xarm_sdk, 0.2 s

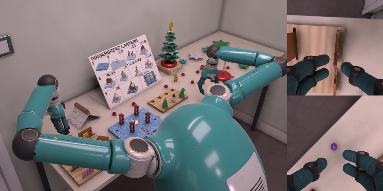R 292 -470 83, 1 0 -100, 67 74 0, 23, tips 0 -21 146, 12 19 147, -12 19 147. L 503 288 130, -7 -1 -100, 100 0 -7, 17, tips 0 17 145, 12 -16 147, -12 -16 147. Base. Camera -364 642 937, 59 -57 -58, -69 -72 0
right.set_servo_cartesian([292.4, -470.5, 83.2, 179.7, 0.2, 138.0])
right.set_gripper_position(153)
right.move_thumb(0.0, -20.7, 145.5)
right.move_index(11.5, 19.4, 146.8)
right.move_middle(-11.5, 19.0, 146.7)
left.set_servo_cartesian([503.4, 288.3, 130.2, -175.9, 0.3, 89.7])
left.set_gripper_position(113)
left.move_thumb(0.0, 17.4, 145.3)
left.move_index(11.5, -16.5, 146.7)
left.move_middle(-11.5, -16.5, 146.7)
base.move(0.0, 0.0, 0.0)

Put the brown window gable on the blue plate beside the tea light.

right.set_servo_cartesian([292.5, -470.3, 83.3, 179.7, 0.2, 138.0])
right.set_gripper_position(151)
right.move_thumb(0.0, -20.6, 145.5)
right.move_index(11.5, 19.1, 146.7)
right.move_middle(-11.5, 18.5, 146.8)
left.set_servo_cartesian([502.9, 289.2, 109.2, -175.9, 0.3, 89.5])
left.move_thumb(0.0, 18.0, 145.5)
left.move_index(11.5, -16.8, 146.3)
left.move_middle(-11.5, -16.8, 146.3)
base.move(0.0, -0.1, 0.0)
